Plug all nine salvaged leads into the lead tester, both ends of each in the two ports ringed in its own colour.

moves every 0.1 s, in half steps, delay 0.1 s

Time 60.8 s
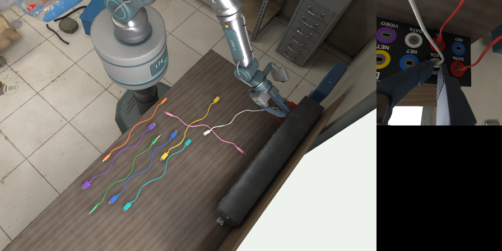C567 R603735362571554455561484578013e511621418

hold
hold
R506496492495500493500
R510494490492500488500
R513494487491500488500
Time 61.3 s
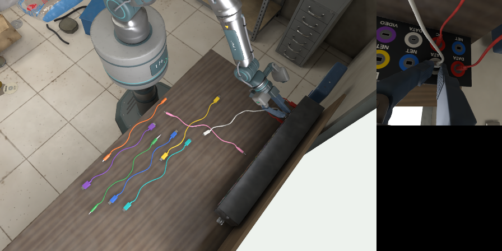C567 R604735362573551454560484578013e512623417

R515494487492500491500
R516494485
R519494482
hold
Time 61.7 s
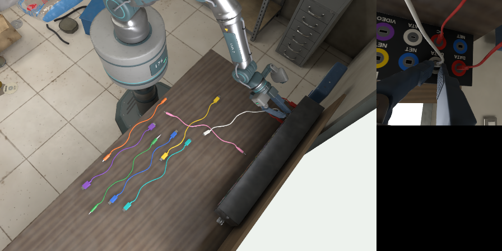C567 R604735361574548453560485579013e512624417

R518496483
R511496489
R504496495
R499496502
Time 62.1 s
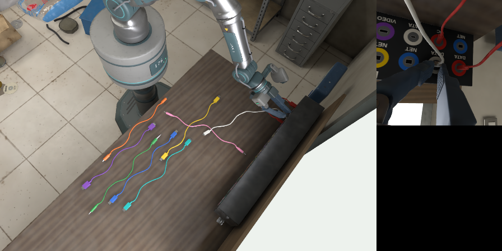C567 R604735361574547453560485579013e512624417

R495496504
R495496504
hold
hold
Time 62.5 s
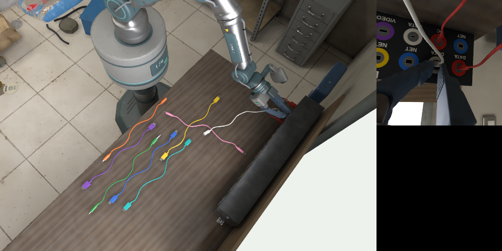C567 R604735361575546452560485579013e512624417

R495496504500500500510
R495496504500500500509
hold
hold
R492494507
